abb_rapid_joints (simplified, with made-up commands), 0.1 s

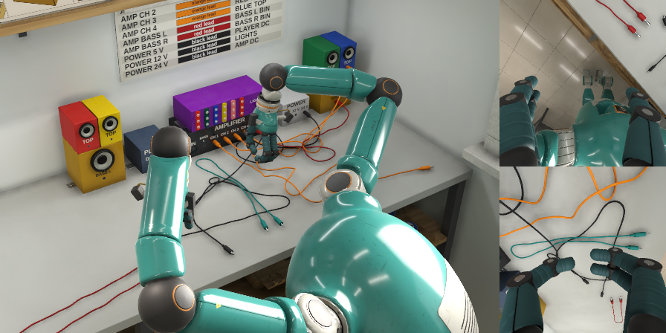R joints 103 129 -51 122 125 -89 -110, 361 -396 116, 13 12 -98, -72 69 -1, 20, tips 0 -19 130, 12 18 131, -12 18 131. L joints 157 74 -73 105 -47 113 -14, 372 167 258, 0 0 -100, 0 -100 0, 126, tips 0 75 145, 12 -74 147, -12 -74 147. Torso joints 323. Base. Camera -79 1242 1231, 22 -80 -56, -96 -28 2
T_ROB_R: MoveAbsJ [102.8,129.1,-51.3,121.8,124.5,-89.2,-109.9], v10, fine, tool0;
T_ROB_R: g_MoveTo 19.7;
T_ROB_R: Set_thumb [0.0,-19.1,129.5];
T_ROB_R: Set_index [11.5,17.8,130.6];
T_ROB_R: Set_middle [-11.5,17.7,130.8];
T_ROB_L: MoveAbsJ [157.1,74.1,-72.9,104.9,-46.5,113.1,-14.0], v10, fine, tool0;
T_ROB_L: g_MoveTo 126.1;
T_ROB_L: Set_thumb [0.0,75.1,145.4];
T_ROB_L: Set_index [11.5,-74.0,146.6];
T_ROB_L: Set_middle [-11.5,-74.0,146.6];
Set_torso [322.9];
Set_base [0.0,0.0,0.0];

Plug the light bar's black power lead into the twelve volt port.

T_ROB_R: MoveAbsJ [104.1,122.7,-49.4,124.7,126.0,-90.0,-118.9], v300, fine, tool0;
T_ROB_R: Set_thumb [0.0,-18.6,129.5];
T_ROB_R: Set_index [11.5,17.1,130.6];
T_ROB_R: Set_middle [-11.5,17.1,130.9];
Set_base [0.1,-0.1,0.0];
